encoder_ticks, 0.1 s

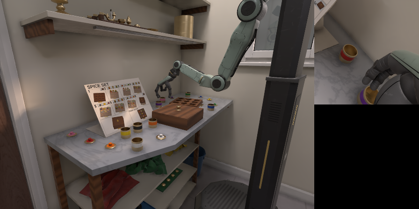R joints -2 13 100 13 -82 -22, 629 81 110, -6 -2 -100, 90 43 -6, 71, tips 19 11 149, 31 101 150, 8 101 150, -13 48 80. Torso joints 740. Base. Camera -278 1022 402, 70 -66 -27, -69 -72 0
2026,2199,3185,2199,1113,1802,71,19,11,149,31,101,150,8,101,150,-13,48,80,740,0,0,2048

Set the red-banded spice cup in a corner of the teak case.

2026,2198,3188,2198,1112,1803,71,20,11,149,31,101,150,8,102,150,-13,48,79,740,45,1,2090
